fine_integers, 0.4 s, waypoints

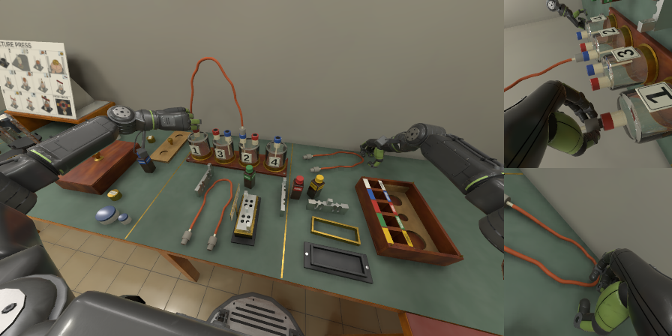R 695 -327 41, 1 1 -100, 96 29 1, 17, tips 17 24 106, 17 70 108, 7 44 74, -10 40 66, -21 39 59. L 619 366 169, 88 -5 -46, 0 99 -11, 16, tips 15 -30 124, 24 -59 125, 6 -62 124, -10 -43 56, -22 -41 51. Base. Head 13 45. Camera 101 17 509, 69 15 -71, 22 -98 0
69492,-32708,4098,18729,25212,128,1743,1731,2430,10627,1691,6957,10759,651,4389,7425,-963,4002,6565,-2121,3881,5941,61884,36567,16899,-733,20537,-1116,1588,1497,-2982,12408,2393,-5938,12505,553,-6201,12430,-1046,-4308,5581,-2187,-4146,5095,0,0,0,2188,7851

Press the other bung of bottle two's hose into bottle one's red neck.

69518,-32668,4064,18723,25215,107,1757,1724,2427,10619,1734,6965,10768,651,4372,7362,-965,4001,6574,-2074,3900,5918,62015,36824,16234,-752,20591,-1086,97,1895,-5458,11498,2163,-4677,12028,547,-5094,11967,-1023,-4255,5585,-2123,-4099,5181,1,3,1,2161,7854
